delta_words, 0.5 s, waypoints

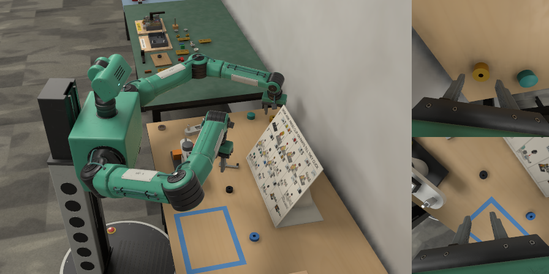R 31 1142 1345, 0 100 0, 92 0 -39, 38. L 320 1275 1904, 7 97 25, -95 0 30, 62. Base. Camera 1325, 0 60 80, 100 1 0

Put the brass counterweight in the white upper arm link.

R right 0 tipaway 0 L down 27 tipaway 0 B500500500
